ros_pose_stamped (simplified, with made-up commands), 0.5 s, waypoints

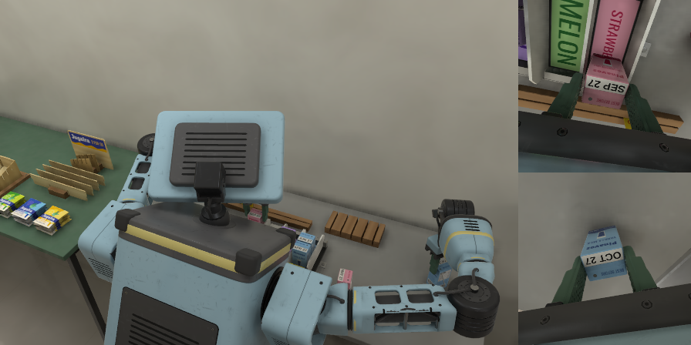R 492 -503 82, 0 -1 -100, 73 -68 0, 46. L 466 80 93, 0 0 -100, -1 100 0, 54. Base. Camera -495 -457 1104, 70 38 -61, 44 -90 -5
right_pose: {position: {x: 0.4922, y: -0.5032, z: 0.0822}, orientation: {x: 0.918, y: 0.397, z: -0.001, w: 0.003}}
right_gripper: {position: 0.0461}
left_pose: {position: {x: 0.4664, y: 0.0796, z: 0.0935}, orientation: {x: 0.004, y: -1.000, z: 0.001, w: 0.001}}
left_gripper: {position: 0.0538}
base: {forward: 0.0000, left: 0.0000, turn_left: 0.000}

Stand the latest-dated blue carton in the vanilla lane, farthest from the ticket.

right_pose: {position: {x: 0.4924, y: -0.4809, z: 0.1422}, orientation: {x: 0.891, y: 0.454, z: -0.001, w: 0.003}}
right_gripper: {position: 0.0437}
left_pose: {position: {x: 0.4620, y: 0.0886, z: 0.1335}, orientation: {x: 0.002, y: -1.000, z: 0.002, w: 0.002}}
left_gripper: {position: 0.0568}
base: {forward: 0.0002, left: 0.0006, turn_left: 0.000}
